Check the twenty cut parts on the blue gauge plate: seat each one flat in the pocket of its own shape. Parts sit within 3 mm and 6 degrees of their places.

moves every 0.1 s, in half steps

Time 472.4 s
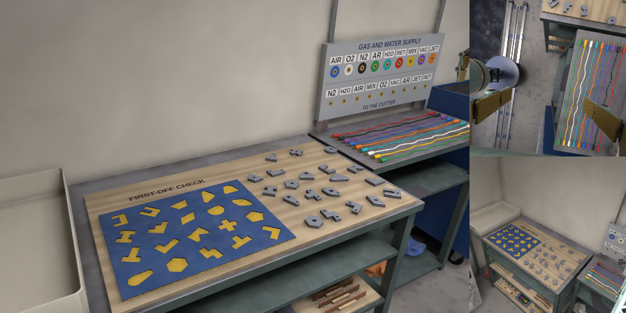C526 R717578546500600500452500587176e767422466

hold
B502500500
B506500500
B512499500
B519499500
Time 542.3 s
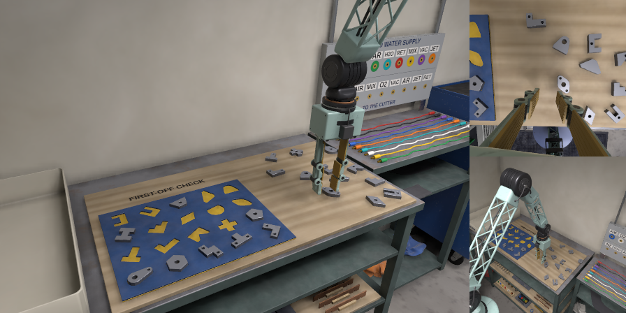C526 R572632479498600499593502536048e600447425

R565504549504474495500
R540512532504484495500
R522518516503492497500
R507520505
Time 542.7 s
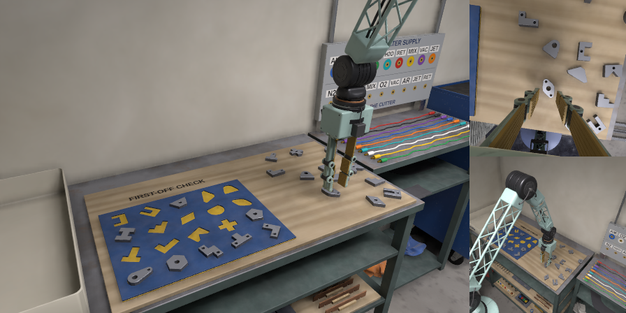C526 R579635485499600499589501545048e605449430

R500514500
R498506499
R500502500501500498500
hold
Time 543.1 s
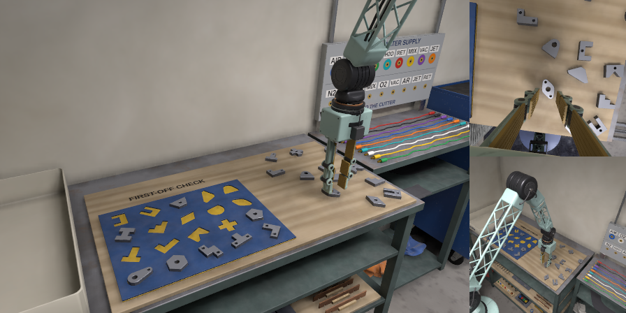C526 R579636485500600500589500545048e604450431

hold
R500508500
R500516500
R500522500
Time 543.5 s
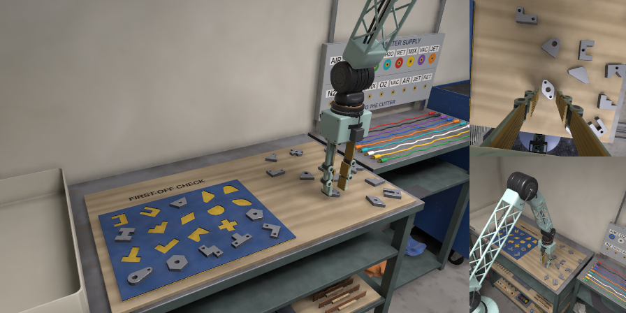C526 R579638485500600500589500545048e604451432

R500520500
R500514500
R500508500500500500481
hold
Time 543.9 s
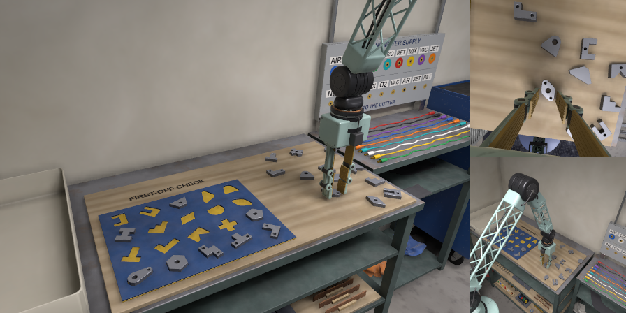C526 R579641485500600500589500545043e603453434

hold
hold
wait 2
R500498500
R500492500
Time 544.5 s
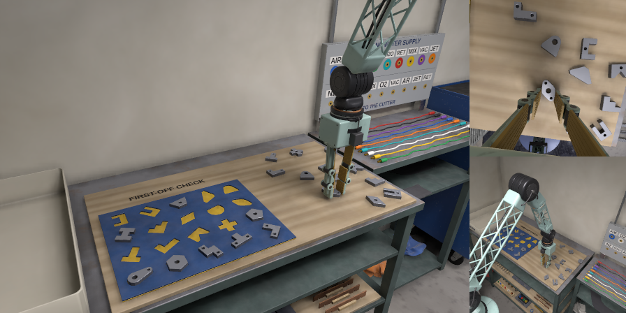C526 R579641485500600500589500545037e603453434

R500482500
R494464500500498500500
R485452499
R462456494500494500500
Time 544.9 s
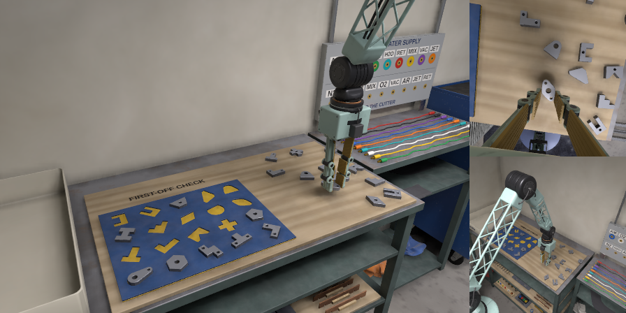C526 R577633485500600500589500546037e604449430

R437470492500492500500
R405488486500488500500
R385496483500486500500
R371502480500484500500
